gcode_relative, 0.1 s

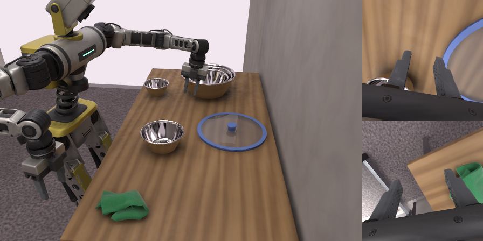R 232 -448 157, 0 0 -100, 4 100 0, 64. L 439 258 156, -16 -11 -98, 98 8 -17, 35. Base. Camera 771 -956 767, -25 82 -52, 96 29 0

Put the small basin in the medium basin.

T2 G91 G1 X4.9 Y-22.8 Z0.0 A0.2 B1.9 C2.1 S34.5
